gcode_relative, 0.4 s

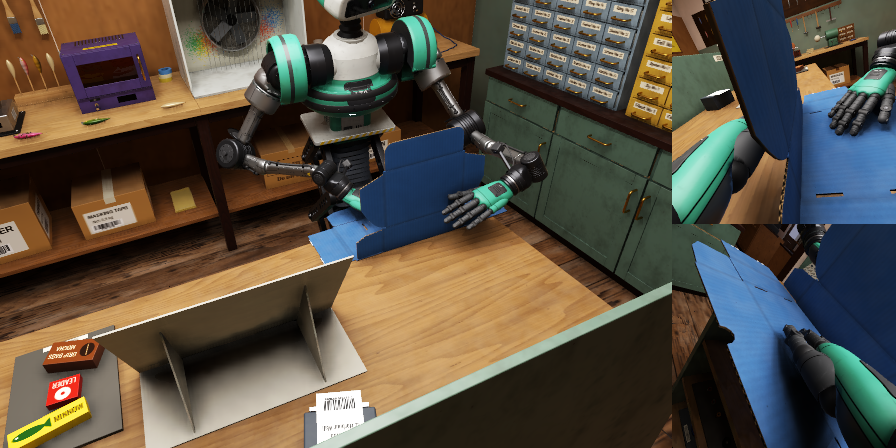R 386 -57 762, 19 19 -96, 66 70 26, 30, tips 55 104 74, 27 143 97, 4 154 101, -18 145 98, -40 125 83. L 537 125 841, -24 -47 -85, -39 85 -36, 29, tips 54 -104 75, 26 -143 97, 5 -153 102, -18 -145 97, -40 -124 84. Base. Camera 1434 -472 1584, -78 22 -58, 31 95 -6

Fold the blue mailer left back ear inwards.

T1 G91 G1 X0.0 Y0.0 Z0.0 A0.0 B0.0 C0.0 S14.7
T1 M100 (index) 0.6 1.1 -0.6
T1 M100 (middle) -0.2 -1.2 0.3
T1 M100 (ring) -0.2 1.2 -1.5
T2 G91 G1 X27.8 Y8.9 Z-20.7 A0.5 B-5.7 C0.2 S29.2
T2 M100 (thumb) 1.1 0.2 -0.2
